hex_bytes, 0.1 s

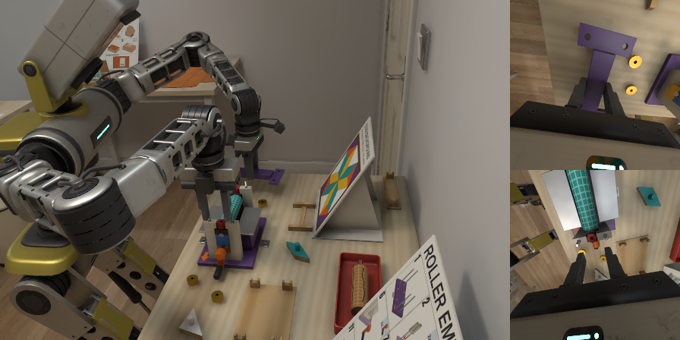R -123 506 729, 0 100 0, 98 0 -19, 36. L -57 593 1050, 0 100 0, -31 0 -95, 31. Base. Camera 1456, -4 49 87, 100 8 0

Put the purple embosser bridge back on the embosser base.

771809866800800800ACC7FD80F6EC7FD808924FFE800800800
